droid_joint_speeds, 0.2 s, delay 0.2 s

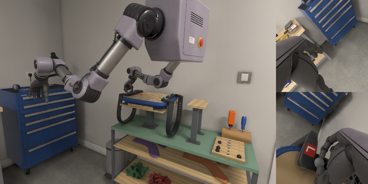R joints 32 1 76 1 -77 -3, 630 -276 1016, -12 -3 -99, 99 4 -12, 9, tips 16 27 108, 22 58 110, 5 43 69, -12 41 61, -27 39 55. L joints 24 24 90 24 -77 0, 593 424 1066, 0 0 -100, -100 0 0, 96, tips 15 12 123, 26 -105 124, 5 -106 125, -16 -106 122, -40 -102 103. Torso joints 613. Base. Camera -379 662 1263, 68 -71 -17, -72 -69 2

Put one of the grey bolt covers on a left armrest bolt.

[0.00, -0.01, 0.00, -0.01, 0.00, 0.00, 0.85, 0.000, -0.020, -0.001, 0.001, 0.017, 0.000, 0.000, 0.000, 0.000, 0.000, 0.000, 0.000, 0.000, 0.000, 0.000, 0.00, 0.00, 0.00, 0.00, 0.00, 0.00, 0.00, 0.000, 0.000, 0.000, 0.000, 0.000, 0.000, 0.000, 0.000, 0.000, 0.000, 0.000, 0.000, 0.000, 0.000, 0.000, 0.000, 0.000, 0.000, 0.00]
